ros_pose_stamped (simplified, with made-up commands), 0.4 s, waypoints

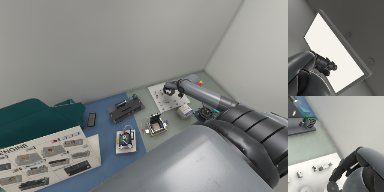R 447 -437 941, 6 -4 -100, 94 34 4, 10, tips 16 27 124, 25 63 125, 6 45 64, -13 42 57. L 368 297 1714, 26 -60 76, -39 -78 -49, 96, tips 17 13 122, 29 -106 123, 6 -107 125, -18 -107 121. Base. Head -30 54. Camera 113 -37 1576, 51 -29 -81, -50 -87 0
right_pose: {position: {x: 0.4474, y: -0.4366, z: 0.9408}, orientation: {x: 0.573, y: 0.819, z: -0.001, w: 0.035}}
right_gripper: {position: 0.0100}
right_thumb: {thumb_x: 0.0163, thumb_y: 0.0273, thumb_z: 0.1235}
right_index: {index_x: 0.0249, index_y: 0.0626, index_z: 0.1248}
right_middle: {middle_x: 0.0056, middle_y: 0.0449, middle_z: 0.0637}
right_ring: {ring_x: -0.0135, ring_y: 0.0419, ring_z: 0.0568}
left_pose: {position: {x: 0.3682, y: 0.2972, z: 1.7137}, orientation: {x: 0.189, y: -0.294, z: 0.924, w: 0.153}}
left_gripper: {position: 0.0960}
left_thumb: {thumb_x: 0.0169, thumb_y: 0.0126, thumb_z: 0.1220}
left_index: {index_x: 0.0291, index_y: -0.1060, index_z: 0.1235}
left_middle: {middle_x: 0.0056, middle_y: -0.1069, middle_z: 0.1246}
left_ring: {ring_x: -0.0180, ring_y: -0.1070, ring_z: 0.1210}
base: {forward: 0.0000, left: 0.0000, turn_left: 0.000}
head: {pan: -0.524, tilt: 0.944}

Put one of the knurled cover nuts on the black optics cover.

right_pose: {position: {x: 0.4641, y: -0.2795, z: 0.9646}, orientation: {x: 0.404, y: 0.900, z: 0.043, w: 0.157}}
right_gripper: {position: 0.0000}
right_thumb: {thumb_x: 0.0186, thumb_y: 0.0379, thumb_z: 0.1208}
right_index: {index_x: 0.0239, index_y: 0.0520, index_z: 0.1220}
right_middle: {middle_x: 0.0056, middle_y: 0.0451, middle_z: 0.0637}
right_ring: {ring_x: -0.0134, ring_y: 0.0420, ring_z: 0.0567}
left_pose: {position: {x: 0.3683, y: 0.2980, z: 1.7135}, orientation: {x: 0.190, y: -0.294, z: 0.924, w: 0.153}}
